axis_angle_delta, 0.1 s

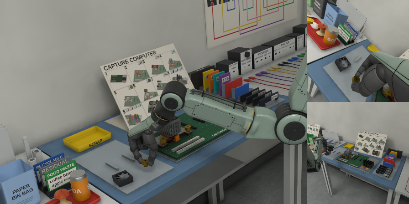R 549 357 860, 0 0 -100, 96 27 0, 8, tips 20 36 148, 21 73 150, 9 53 76, -14 50 68. Base. Camera -389 1007 1493, 74 -56 -36, -63 -76 -11

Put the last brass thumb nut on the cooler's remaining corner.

position: 2.2 -3.8 1.7; rotation: -0.35 0.93 -0.06 0.1; gripper: 0.0; thumb: 0.1 1.0 -0.3; index: 0.2 -1.0 -0.3; middle: 0.0 0.1 -0.1; ring: 0.0 0.0 0.0
base: 0.0 0.0 0.0
